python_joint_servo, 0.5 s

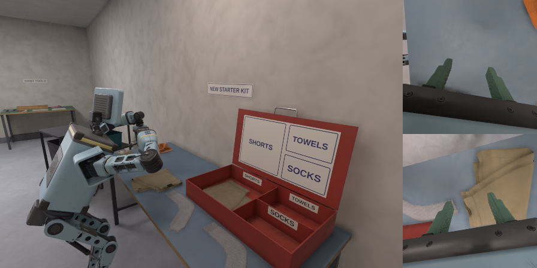R joints 135 54 -77 131 113 -105 80, 357 -222 1028, 0 -5 -100, -1 100 -5, 64. L joints 137 49 -85 98 104 -105 -35, 508 268 1050, 1 0 -100, 100 6 1, 64. Torso joints 364. Base. Camera -88 -1421 1561, 58 77 -26, 80 -60 1
right.servo_j([2.350, 0.935, -1.342, 2.287, 1.973, -1.834, 1.399])
right.gripper.move(0.064)
left.servo_j([2.390, 0.849, -1.481, 1.716, 1.811, -1.839, -0.607])
left.gripper.move(0.064)
torso.move(0.364)
base.move(0.000, 0.000, 0.000)

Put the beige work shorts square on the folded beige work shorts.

right.servo_j([2.321, 0.787, -1.380, 2.276, 1.932, -1.790, 1.529])
right.gripper.move(0.061)
left.servo_j([2.325, 0.696, -1.466, 1.654, 1.771, -1.792, -0.882])
torso.move(0.365)
